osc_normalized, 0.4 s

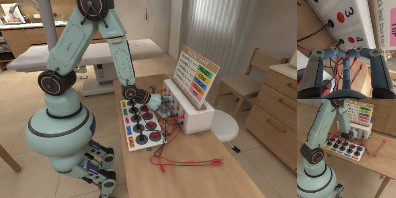R 483 -114 99, 80 -4 -59, 30 -83 47, 9, tips 0 -11 132, 11 6 130, -12 7 133. Base. Camera 232 -704 612, 18 80 -57, 97 -24 -2

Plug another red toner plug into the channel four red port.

[0.070, 0.036, -0.120, 0.032, 0.012, 0.044, 1.00, 0.000, 0.000, 0.000, 0.016, 0.007, 0.006, -0.011, 0.001, 0.006, 0.000, 0.000, 0.000]
